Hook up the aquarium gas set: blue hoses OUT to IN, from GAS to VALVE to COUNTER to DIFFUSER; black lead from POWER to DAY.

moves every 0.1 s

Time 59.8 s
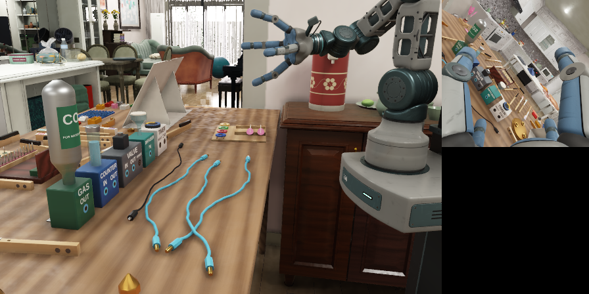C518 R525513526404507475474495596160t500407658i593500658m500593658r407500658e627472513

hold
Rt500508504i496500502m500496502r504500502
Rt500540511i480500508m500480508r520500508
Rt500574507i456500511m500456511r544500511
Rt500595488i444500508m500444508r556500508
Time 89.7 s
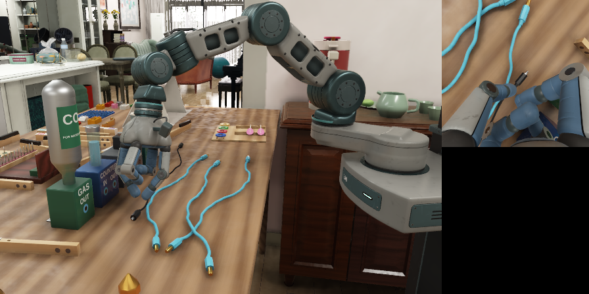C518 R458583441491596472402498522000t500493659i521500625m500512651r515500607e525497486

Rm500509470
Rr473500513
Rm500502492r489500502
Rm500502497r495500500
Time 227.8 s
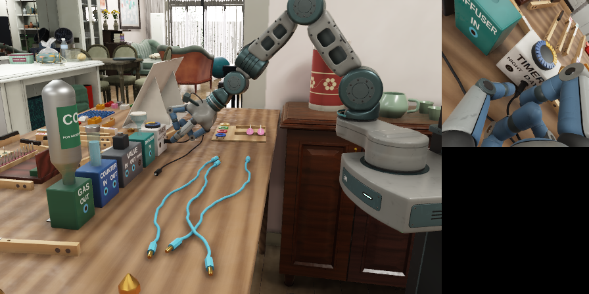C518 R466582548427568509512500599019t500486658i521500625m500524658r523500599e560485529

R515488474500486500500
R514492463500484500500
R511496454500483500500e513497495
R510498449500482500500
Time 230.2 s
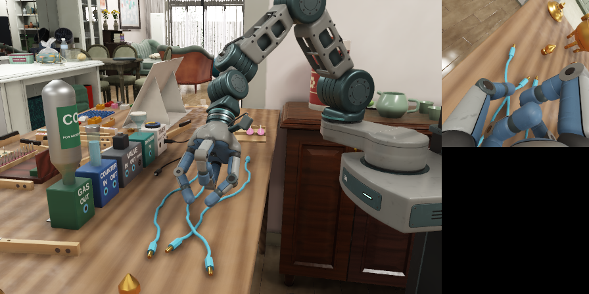C518 R493577418483569430402497520019t500486658i521500625m500524658r523500599e546486493

R507504453500483500500
R506507460500484500500e479518477
R503510471500486500500e480520482
R502510481500489500500e483515486
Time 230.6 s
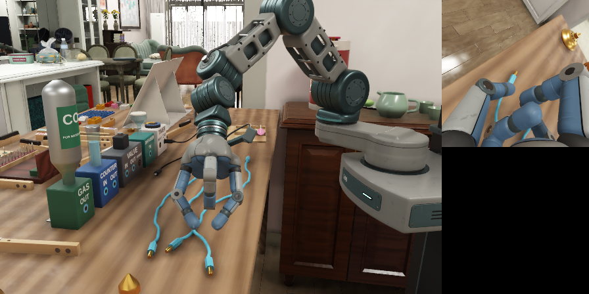C518 R496580401500570429400497497019t500486658i521500625m500524658r523500599e537492483

R500508491499493500500
R500505496499496500500
hold
hold
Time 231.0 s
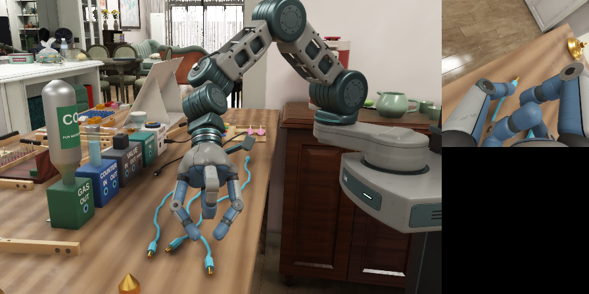C518 R496582398505569428401497490019t500486658i521500625m500524658r523500599e533495481

hold
hold
R500502499
R500504497
R501508493500499501500
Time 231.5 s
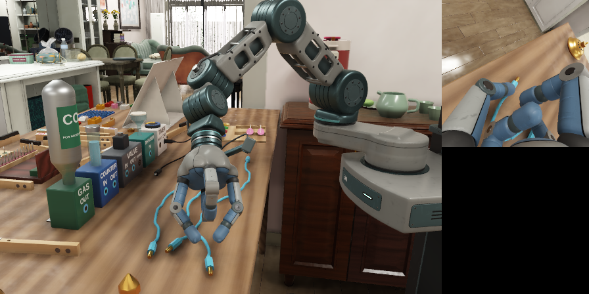C518 R496584397505569428401497490019t500486658i521500625m500524658r523500599e533496480

R501511491
R501514490
R501515491500499500500
R500513494
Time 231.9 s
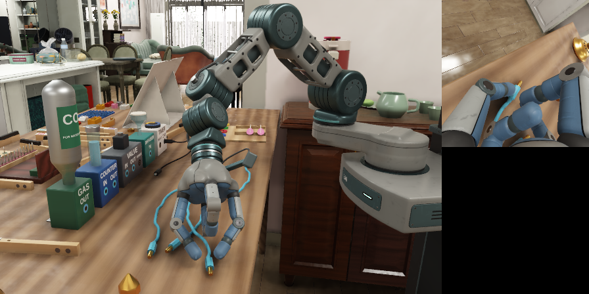C518 R497589393506570428401496488019t500486658i521500625m500524658r523500599e530499476

R499509497
R500505499
hold
R500501500
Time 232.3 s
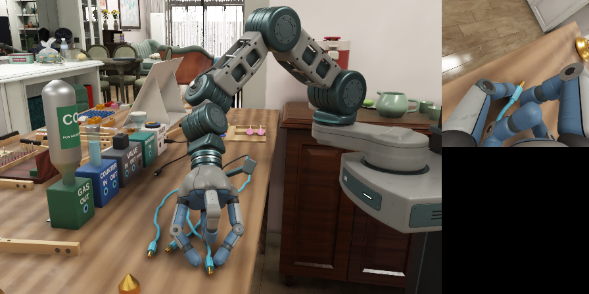C518 R497591393506569428401496488019t500487658i521500625m500524658r523500599e529500475

hold
Rt500499500
hold
hold
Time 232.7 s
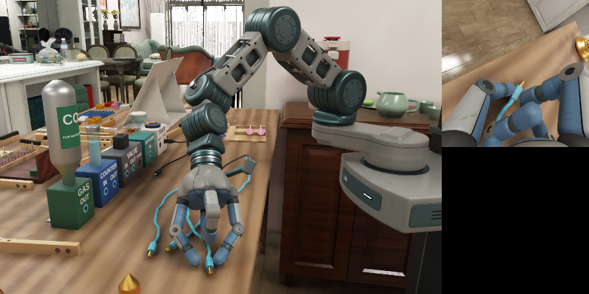C518 R496591393506569428401496488019t500486657i521500625m500524658r523500599e529500475

Rm500494501
hold
Rm500494500
Rm500493500
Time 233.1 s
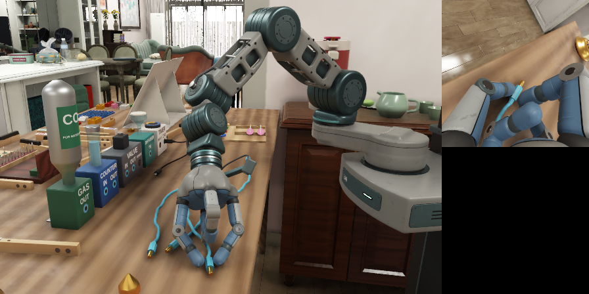C518 R497591393506569428401496488013t500486657i521500625m500518658r523500599e529500475

Rt500501500m500493499
Rm500494499
Rm500493498
Rm500491497
Rm500490496
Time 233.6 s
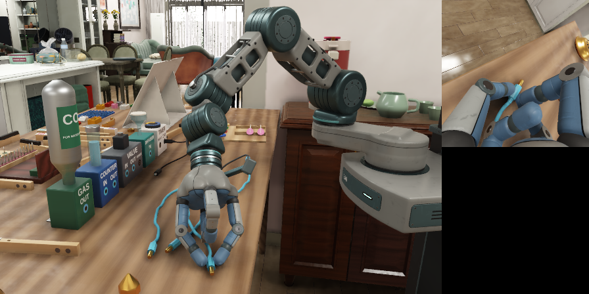C518 R496591393506569428401496488008t500486658i521500625m500513659r523500599e529500475

Rm500489495
Rt500502499m500488494
Rt500503499
Rt500504498m500490495
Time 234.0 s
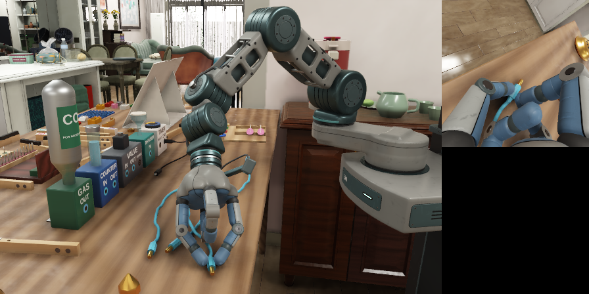C518 R496591393506569428401496488007t500485658i521500625m500511658r523500599e529500475

Rt500505497m500492495
R501500499t500506497m500494496
R501497499
R500494500
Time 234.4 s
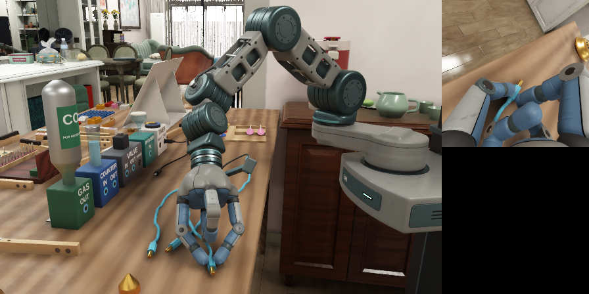C518 R497591393506569428401496488004t500488657i521500625m500511657r523500599e529500475

R500492500
R499494500t500496502m500503502
R500496500
R500498500t500497502m500504502
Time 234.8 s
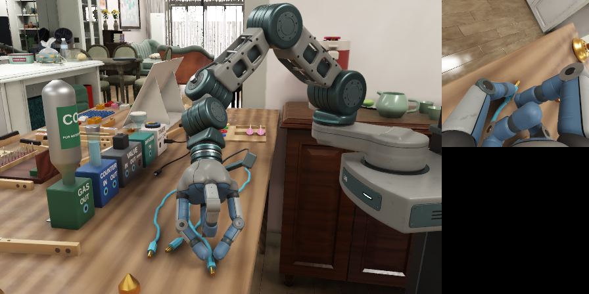C518 R497588393506570428401496488007t500486658i521500625m500511658r523500599e530499476

hold
hold
Rt500501499m500506500
hold
Rm500506500
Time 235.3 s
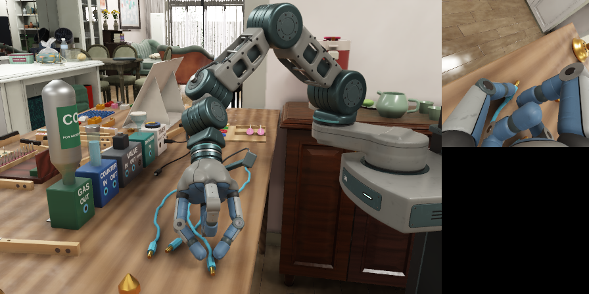C518 R497588393506569428401496488011t500487657i521500625m500516658r523500599e530499476

Rm500506500
Rm500506500
Rm500505500
hold
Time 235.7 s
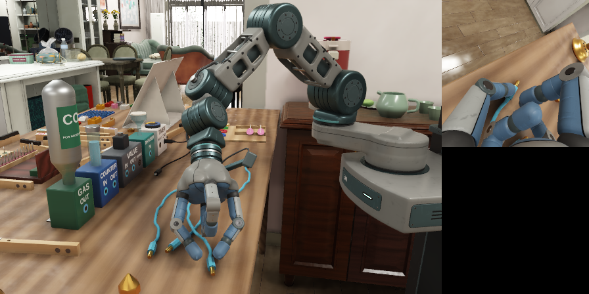C518 R497588393506569428401496488017t500487657i521500625m500523658r523500599e530499476

Rm500502500
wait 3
R501501500501499499500
R501503500502499498500
R501505499502499497500
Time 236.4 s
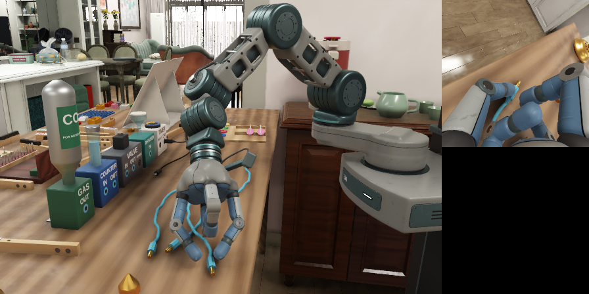C518 R497589393507570429401498487018t500487657i521500625m500524658r523500599e530499475

R502506500502499497500
R501505500501499498500
R501503500
R501502500500500499500
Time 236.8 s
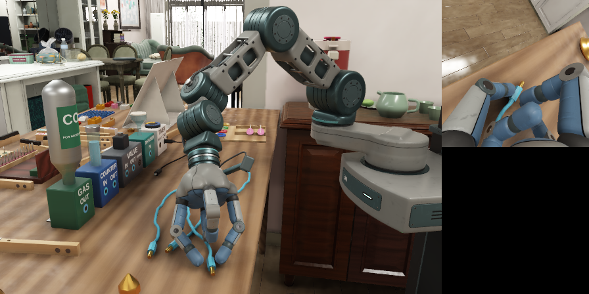C518 R497591393510571431401501486018t500487657i521500625m500524658r523500599e528500474

hold
hold
hold
Rm500494500
hold
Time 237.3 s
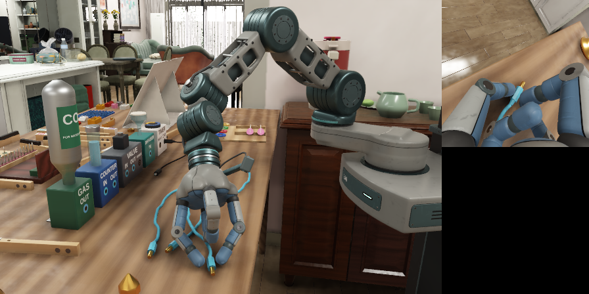C518 R498591393511571431401502486016t500487657i521500625m500522658r523500599e528501474

Rm500494500
Rm500493500
Rm500495500
hold
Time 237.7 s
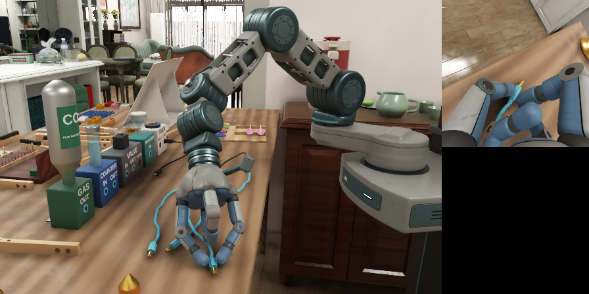C518 R498591393511571431401502486010t500487657i521500625m500515658r523500599e528501474

Rm500496499
Rt500499501m500495498
Rm500494498
Rm500494497
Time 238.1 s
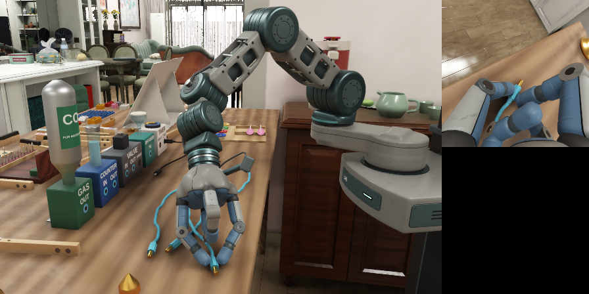C518 R498591393511571431401502486009t500485658i521500625m500513657r523500599e528501474

Rt500502499
Rt500503498m500497498
Rt500505497m500499499
Rt500505497m500500499
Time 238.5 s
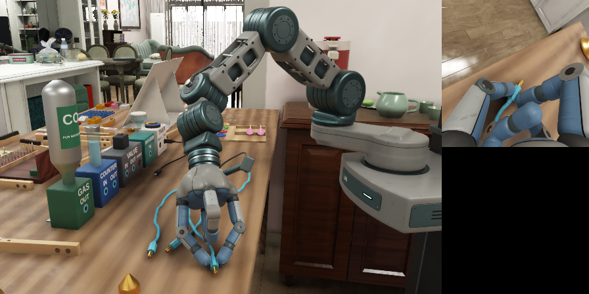C518 R498591393511571431401502486008t500486657i521500625m500513657r523500599e528501474

R502500499
R507500499
R512500499
R518500499501501500500
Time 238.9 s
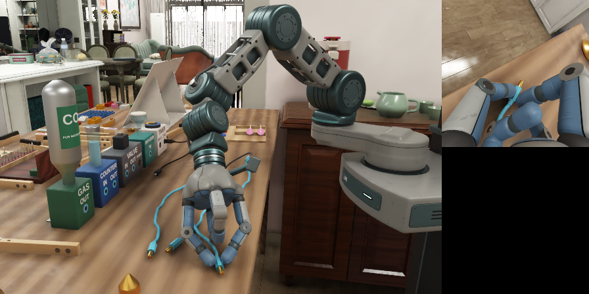C518 R501591392511571431401502487008t500488656i521500625m500515657r523500599e529500474

R522500498
R524501498500501500500
R521501498500501500500
R515501499
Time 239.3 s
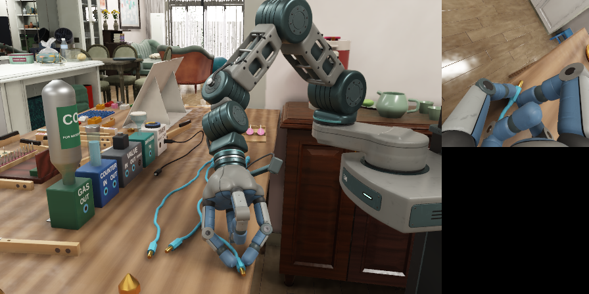C518 R510591392509572431401501488008t500489656i521500625m500515657r523500599e535496474

R510500499
R505500500
hold
hold
hold
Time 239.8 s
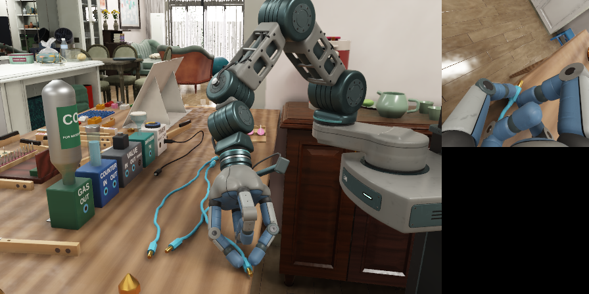C518 R512591392509572431401502488008t500489656i521500625m500515657r523500599e536495474

Rt500495503m500506500
Rt500493505
Rt500493505m500506500
Rt500499500m500505500
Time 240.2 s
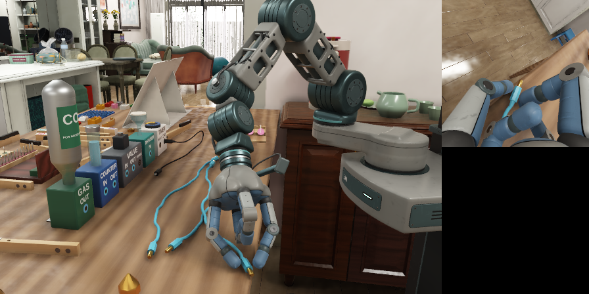C518 R512591392509572431401502488021t500482661i521500625m500521657r523500599e536495474

Rt500504498m500502500
Rt500504497
hold
Rt500501499
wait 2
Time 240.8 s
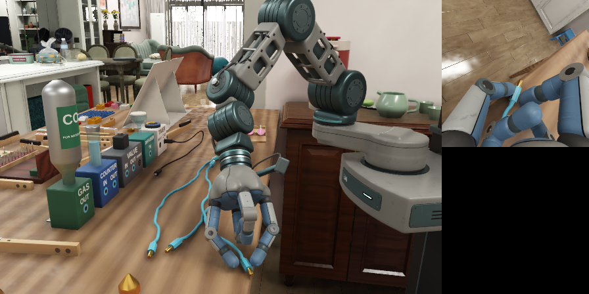C518 R512591392509572431401502488018t500486657i521500625m500523657r523500599e536495474

R500500500500500501500
R501501500499499504500
R503501501498497508500
R504501502497495512500
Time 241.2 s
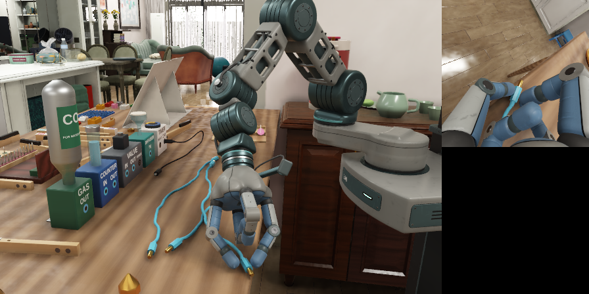C518 R512592392507571430401496486018t500486657i521500625m500523657r523500599e538494474

R505501502497494514500
R504502502497494515500
R503502501497494515500e510502504
R502502502497494514500
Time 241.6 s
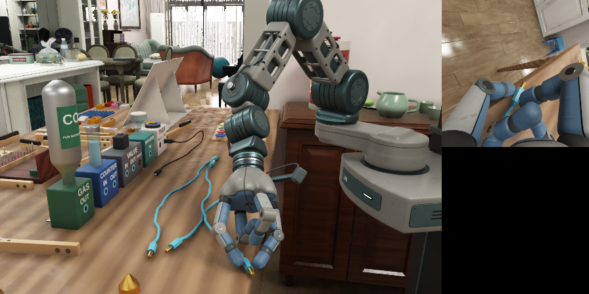C518 R514592392498568427406474478018t500486657i521500625m500523657r523500599e542494475

R502501501498496510500
R501501500499498506500
R500501500
hold
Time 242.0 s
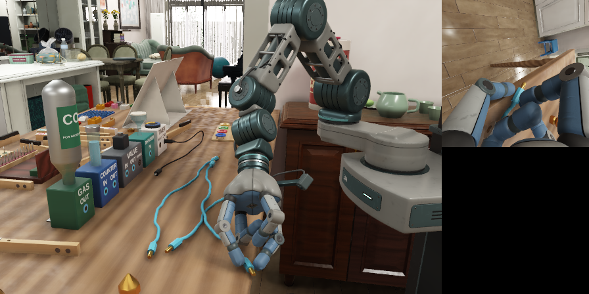C518 R514592393494566425410464475018t500486657i521500625m500523657r523500599e543494476

hold
hold
Rm500494500
hold
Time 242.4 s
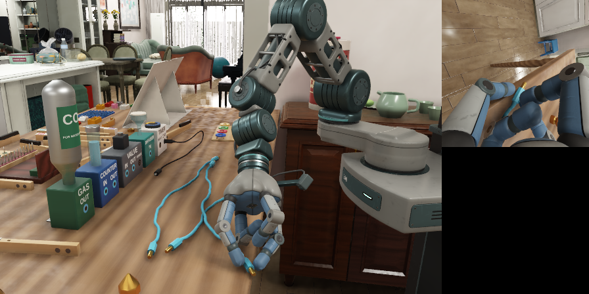C518 R514593393494566425410464475017t500486657i521500625m500522658r523500599e543494476

Rm500494500
Rm500494500
Rm500494500
Rm500494500
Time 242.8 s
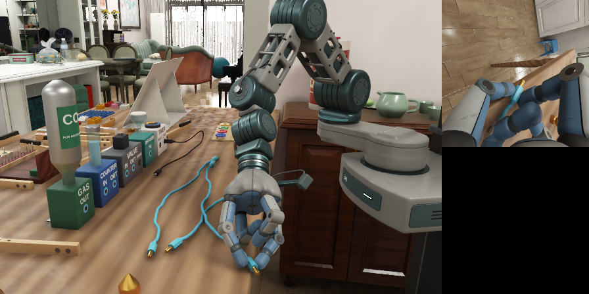C518 R514593393494566425410464475011t500486658i521500625m500516658r523500599e543494476

Rt500501500m500494500
Rm500493499
Rt500503499m500492498
Rt500504498
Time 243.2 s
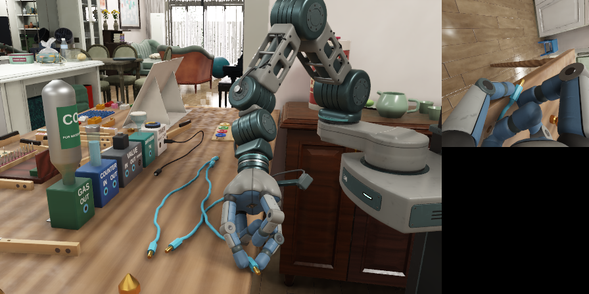C518 R514592393494566425410464476010t500485658i521500625m500514660r523500599e543494476

Rt500505498
hold
hold
R500499500
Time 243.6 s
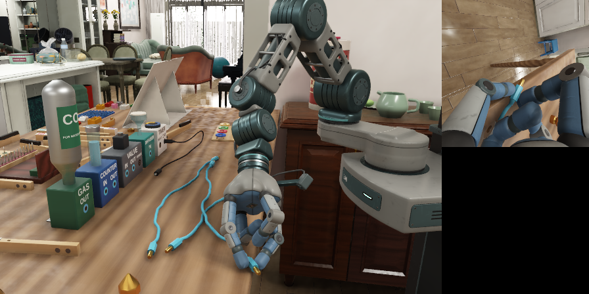C518 R514592393494566425410464475010t500486658i521500625m500515661r523500599e543494476

R500497500500499499500
R498493500501499497500
R495488501502498495500
R492484503503497491500
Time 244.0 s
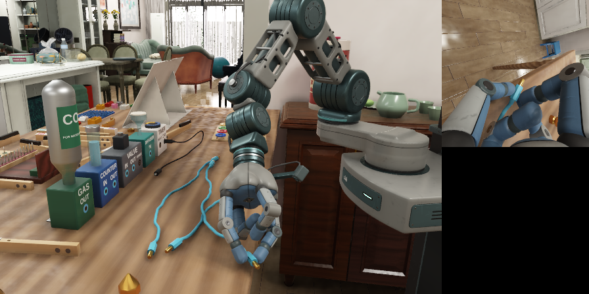C518 R513589393499568427409470473010t500486658i521500625m500515661r523500599e543493477

R491483504503497489500
R492488504503497491500
R496493502502498494500
R498497501
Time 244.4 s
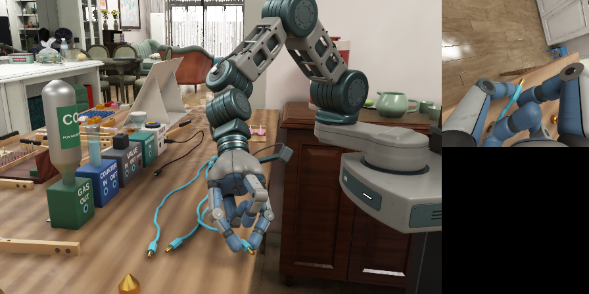C518 R511585395510570430407482469010t500486658i521500625m500515661r523500599e539493478

hold
hold
R499499501500501500500
R498498502500503500500
R495495505500507499500
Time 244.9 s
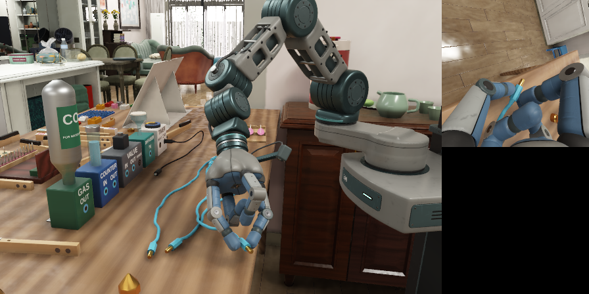C518 R510584395509570429406482471010t500486658i521500625m500515661r523500599e539492479

R492493509500510499500
R488491513499514499500
R486489515499517499500
R484487516499519498500
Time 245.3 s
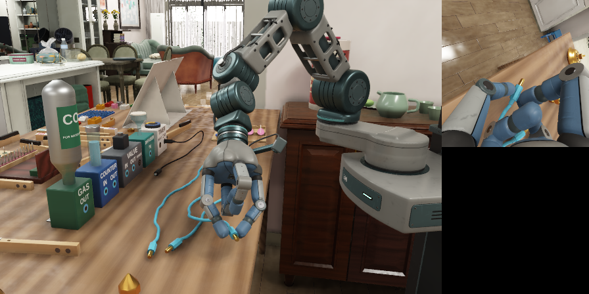C518 R505581400496569428402483489010t500486658i521500625m500515661r523500599e544488483

R484487516499519498500
R484488516500520498500
R484489516500520499500
R485490517499519499500
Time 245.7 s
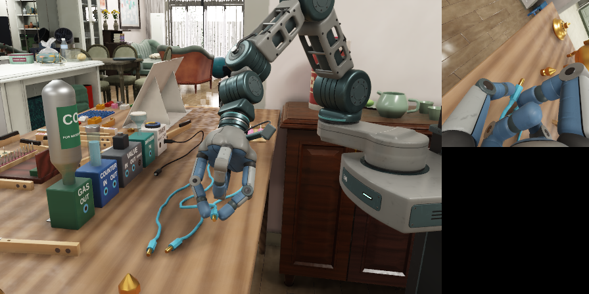C518 R498575406478569431402486518010t500486658i521500625m500515661r523500599e551483487

R484492519499519498500
R485495520499520498500
R486498520500520499500
R486499521500519499500
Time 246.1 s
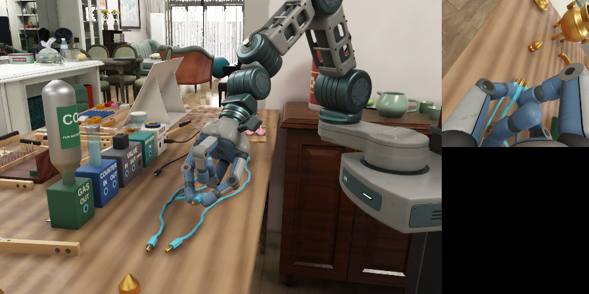C518 R491573415461569439411489544010t500486658i521500625m500515661r523500599e556480490

R486499521499519498500
R486500522499520498500e509498502
R486500521500520498500e509499499
R486500521500520498500e506499498
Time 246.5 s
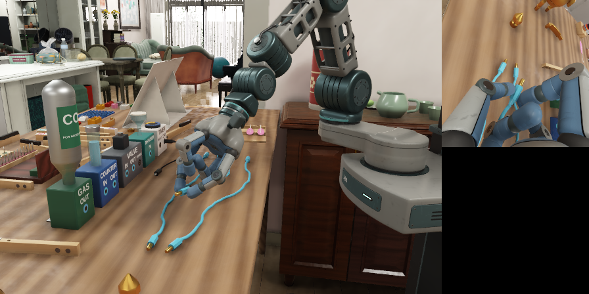C518 R484573424448570451427493568010t500486658i521500625m500515661r523500599e560479490

R486500521500520499500e504498496
R486501521500519499500e503500496
R485501520500519499500
R484501519499520498500
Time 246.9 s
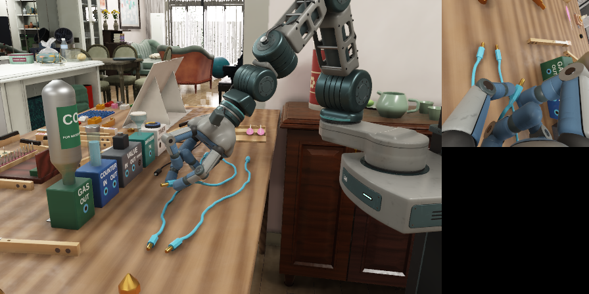C518 R478573434438571467448495585010t500486658i521500625m500515661r523500599e560479489

R483504516499520498500
R480506514500520498500
R479507512500519499500
R478508510500519499500
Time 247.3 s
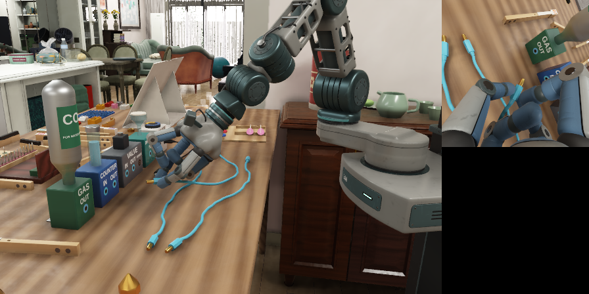C518 R470575440433572484474497597010t500486658i521500625m500515661r523500599e556481483

R478509510499520499500
R477510509499520498500
R477510509500519498500
R479511508500518499500
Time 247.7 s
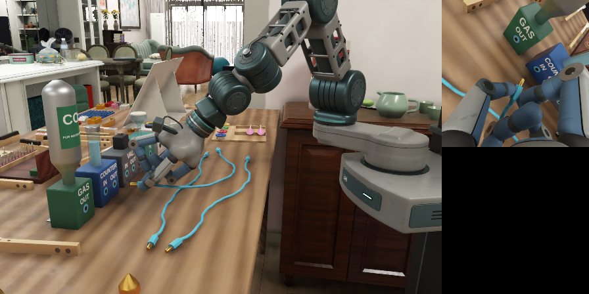C518 R460580445433574503503499600010t500486658i521500625m500515661r523500599e548486474

R480512506499517499500
R483512505499514499500
R487511503500511499500
R492508502500507500500
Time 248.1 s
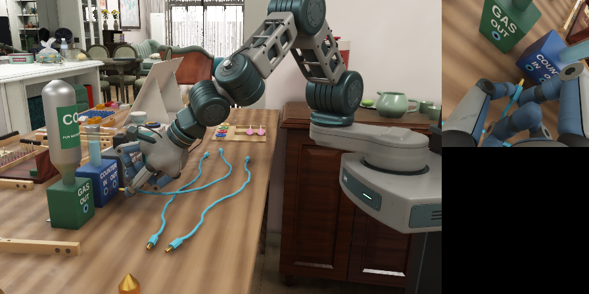C518 R453585447436576516523499597010t500486658i521500625m500515661r523500599e540492467

R496505500500504500500
hold
hold
hold
